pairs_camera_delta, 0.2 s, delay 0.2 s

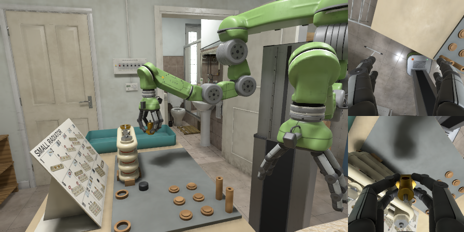R -108 61 932, 2 98 20, 85 9 -51, 21, tips 19 -18 145, 18 18 145, -18 18 145, -18 -18 145. L 273 151 446, 2 98 21, -64 -15 75, 126, tips 18 74 147, 18 -74 147, -18 -74 147, -18 74 147. Base. Camera 458, -2 -98 -21

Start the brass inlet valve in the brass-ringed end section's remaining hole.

R: position x=-74 y=-48 z=+77 rotation rx=-0.1 ry=-29.9 rz=-6.3 grip=-14 thumb thumb_x=+0 thumb_y=+14 thumb_z=-6 index index_x=+0 index_y=-22 index_z=-9 middle middle_x=+0 middle_y=-20 middle_z=-8 ring ring_x=+0 ring_y=+22 ring_z=-9 | L: position x=-1 y=+0 z=+0 | base forward=+0 left=+0 turn_left=+0.0
